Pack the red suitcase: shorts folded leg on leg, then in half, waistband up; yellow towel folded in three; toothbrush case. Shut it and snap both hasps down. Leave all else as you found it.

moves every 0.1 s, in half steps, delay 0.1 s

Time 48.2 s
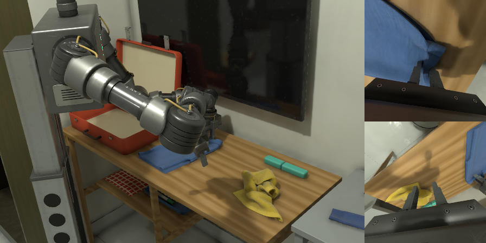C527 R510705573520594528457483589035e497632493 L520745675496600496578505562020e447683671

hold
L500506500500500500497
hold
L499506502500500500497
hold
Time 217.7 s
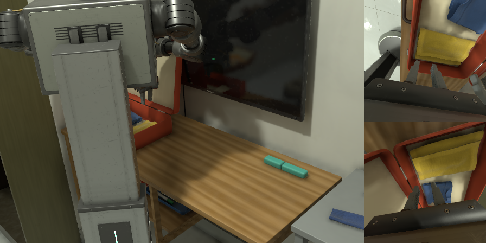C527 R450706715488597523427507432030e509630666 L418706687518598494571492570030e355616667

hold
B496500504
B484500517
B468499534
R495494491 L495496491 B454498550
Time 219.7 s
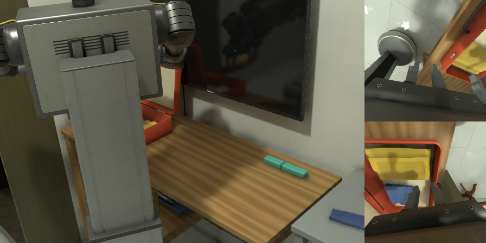C527 R419707683483597519446507416030e488630649 L395707648519598498552492585030e338616613

hold
R515498491500502500540 L502498496501496498500
R530498485 L502498496499494497500
R544496478500504500500 L501498494499490497500
R550494474 L502496490500490496500
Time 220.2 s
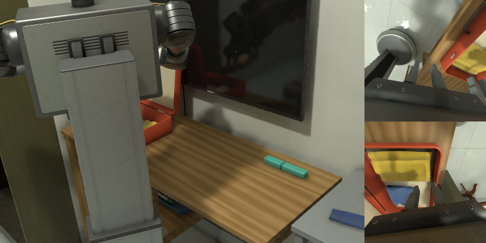C527 R424706680483597519445507417031e493631648 L395706647521598499549491587030e337617612

R556494472500504500500 L503494488500488496500
R561496469501504498500e562500498 L501494487500486496500
R564496467501506498500e567490500 L501494487500484496500
R570494464501506498500e572478505 L501496487501484494500
R576494460500506500500e576476500 L502494486501482494500
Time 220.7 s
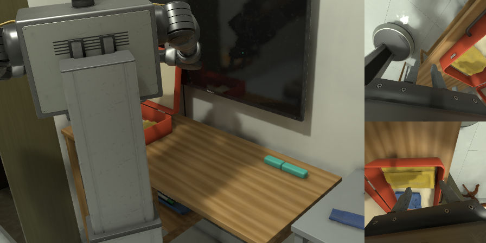C527 R438705673485597521442508419070e508631648 L395705644524597501538489592030e332618609

R581496458500506500500e581472500 L504492484501482494500
R586496456500506500500e582472496 L503492484501480494500
R589496455500506500500e582480485 L503494484499480493500
R593496455498508499500e587486474 L503494484499480491500
R596498454498508499500e588490466 L503492484499478491500
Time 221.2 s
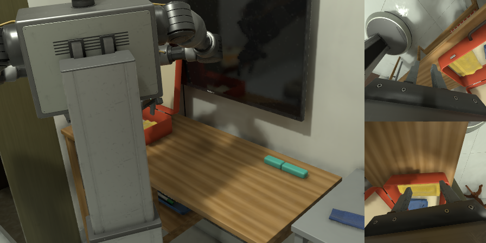C527 R456704664486596522438508422070e524626647 L396704641528596505524488596030e328621606

R599498451501508498500e593488461 L502492481499478491500
R604498449501508498500 L502492481499476491500
R607498448501508498500 L502490481501476492500
R608498450500508500500 L502490481501476492500
R609500449500508500500 L502490481499476491500
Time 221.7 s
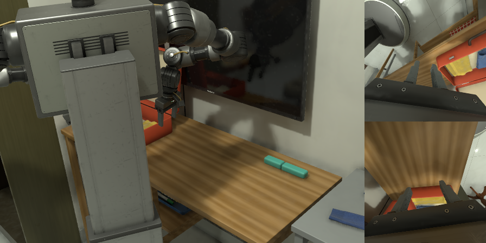C527 R482703651488597523432509427070e551621634 L396701636534593512503486599030e320624599

R611500449500510500500 L502490481499474491500
R611500448501510498500 L502492479499474491500
R613500448501508498500 L502492479499474491500
R611500448500506500500 L502490481499474491500
R613504448 L502490481499474491500
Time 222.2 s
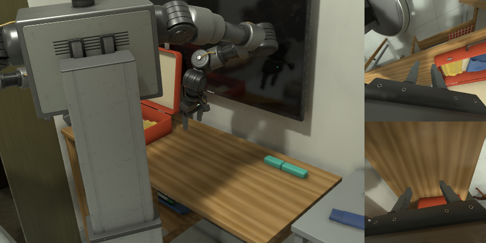C527 R506703641490597524428510431070e569613620 L396699632537591518483487598030e317627594

R611508448 L502490481499474491500
R611514448 L500492480499474491500
R611520448 L500492480499474491500
R609526449499500502500 L502492481499476491500
R605530451 L502492481499476491500
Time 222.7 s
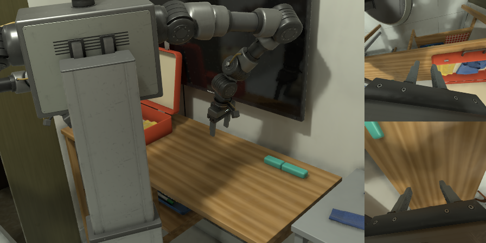C527 R532706628490597524427509432070e584595602 L397697628539589526462490592030e313630587

R604534455 L501490483501476492500
R603536457499500502500 L501492483501476492500
R598536459 L500492485501478492500
R593536461 L501492483499478491500
R589538464 L500492485499480491500
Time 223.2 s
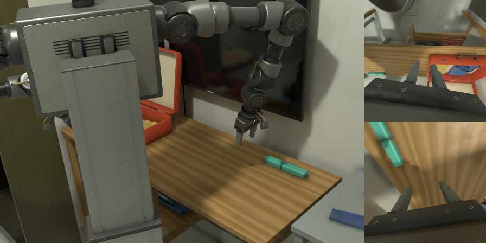C527 R558715618489597523427508432070e587588596 L397695624539586534443493582030e310634580

R583536468 L500492485499480493500
R581536474499500502500 L499494487501482494500
R577532478 L501492487501482494500
R571532482 L499494487501484494500e496504485
R565530484 L498494488500484496500
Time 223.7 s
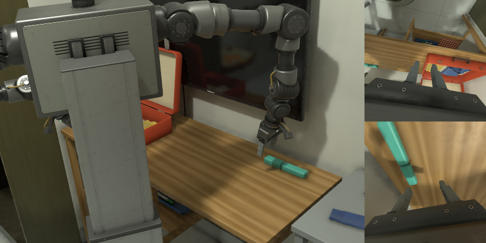C527 R577723611488597522427506432070e586593595 L397693620538584540431496572030e308636576

R560530491 L498496488500484496500
R557530494 L500496489500486496500
R552528496 L499496491500488496500
R546526498 L501496492500490496500
R540522498 L501496494500492496500
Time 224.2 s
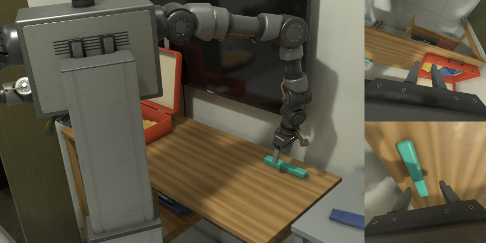C527 R590730610488597522427507432070e585601594 L397692618536582544424499564030e308637573

R524514499 L500498496501494498500
hold
hold
hold
R504504502
R507512503
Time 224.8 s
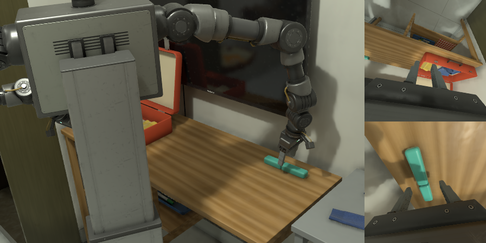C527 R593732610488597523427507432070e585604594 L397692617536582545422500562030e308638572

R509520504
R508524506
R507528505
R505530504
R504530502
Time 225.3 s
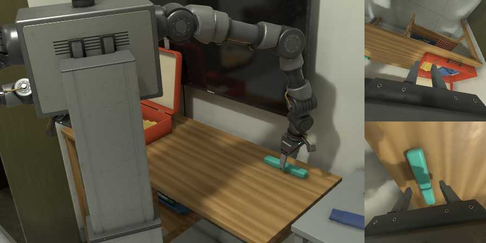C527 R595737611488597523427507432070e583610593 L397692617536582545422500562030e308638572

R504528502
R502524501
R499518502
R499510502
R500504500
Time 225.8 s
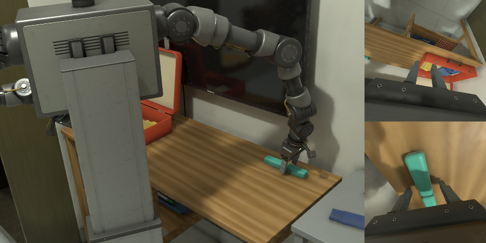C527 R595743611488597522427507432070e581616592 L397692617536582545422500562030e308638572

hold
hold
R500500500500500500497
hold
hold
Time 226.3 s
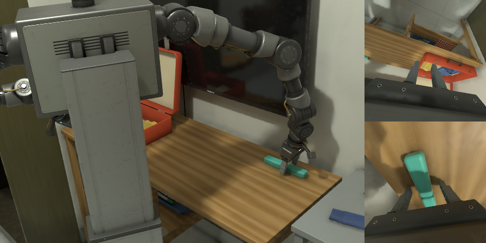C527 R595743611488597522427507432068e581617592 L397692617536582545422500562030e308638572

R500500500500500500497
hold
R500498500500500500497
hold
R500498500500500500497
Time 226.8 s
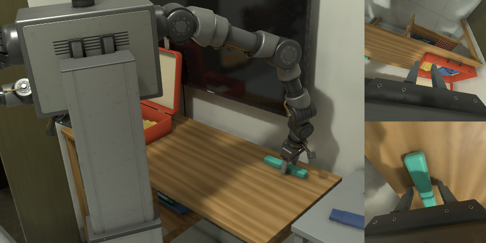C527 R595743611488597522427507432061e581616592 L397692617536582545422500562030e308638572

hold
R500500500500500500497
hold
R500500500500500500497
hold
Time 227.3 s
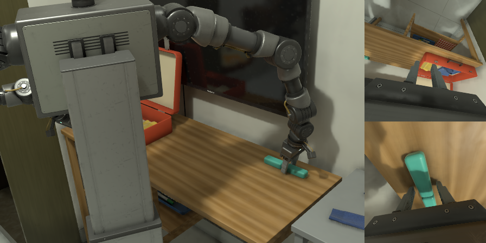C527 R595743611488597522427507432052e581616592 L397692617536582545422500562030e308638572

R498500499500500500497
hold
R500500500500500500497
hold
R500500500500500500497
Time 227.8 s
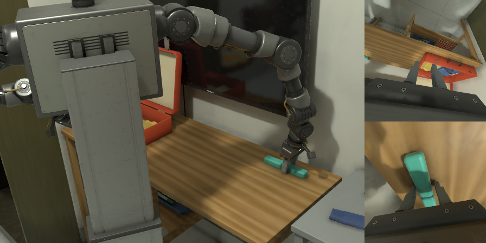C527 R595743611488597522427507432046e581617592 L397692617536582545422500562030e308638572

hold
R498500499500500500497
hold
R500500500500500500497
hold
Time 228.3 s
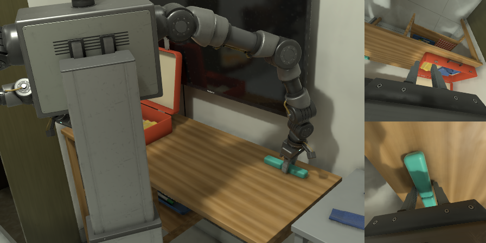C527 R595743611488597522427507432037e581617592 L397692617536582545422500562030e308638572

R500498500500500500497
hold
R500500500500500500497
R500500500
R500500500500500500497
hold
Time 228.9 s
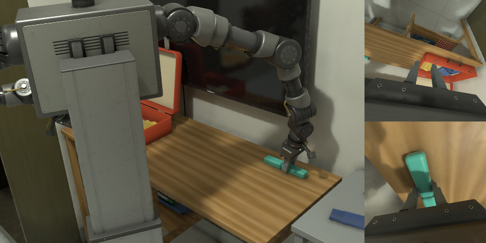C527 R595743611488597522427506432034e581616592 L397692617536582545422500562030e308638572

hold
R498484499
R495468496
R493452495
R488450493
R486448492
R482450490
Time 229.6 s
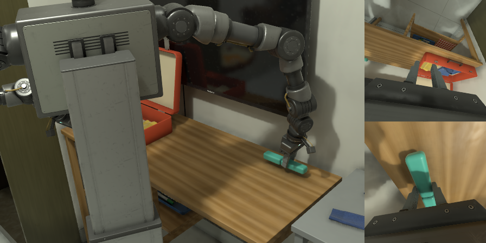C527 R594735610488597522427507432034e584605593 L397692617536582545422500562030e308638572

R473452491500500500500
R463452495
R447454501
R434454507
R420456509
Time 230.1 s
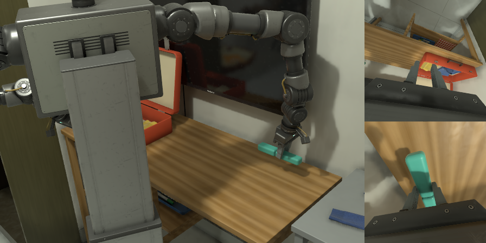C527 R587725609488597522427507432034e586595594 L397692617536582545422500562030e308638572

R413460515
R409464520
R409468520
R408472522
R407474525500498500500
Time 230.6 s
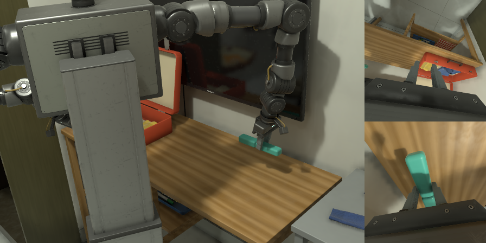C527 R567716613488597522427507432034e587586596 L397692617536582545422500562030e308638572

R406476532
R401476534
R399476538499498502500
R398476541
R394478544
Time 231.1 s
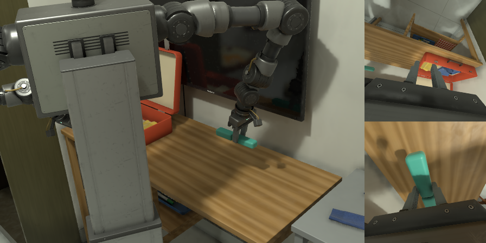C527 R545710619488597522428507431034e586588597 L397692617536582545422500562030e308638572

R392478545500498500500
R389480546e472562545
R391482547
R391486547500498500500
R390488544
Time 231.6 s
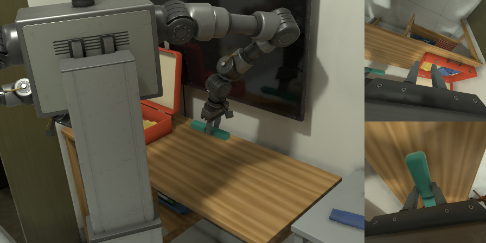C527 R517705631487597522429507430034e579604608 L397692617536582545422499563030e308638572

R389490542
R390494540498498499500
R389496535
R391498532497496501500
R395498527
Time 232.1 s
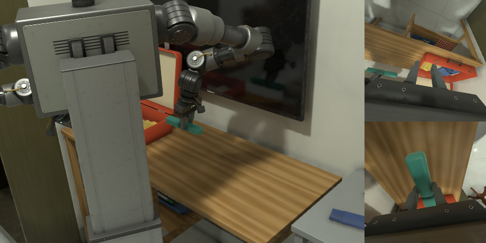C527 R491703640487597521430506429034e559621627 L397692617535582545422500562030e308638572

R396500525499496502500
R397500523499496502500e396518571
R398500520497494501500e396502571
R400498520e396488571
R403498518497496501500e400490557
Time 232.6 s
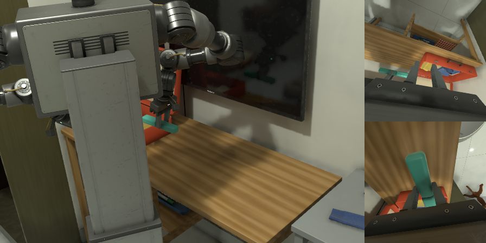C527 R470703645485597520432504427034e540625639 L397692617535582545422500562030e308638572

R406500516499496502500e407492545
R412500513499496502500e411486540
R415498511499496502500e414488533
R418498513499496502500e420494525
R421498512
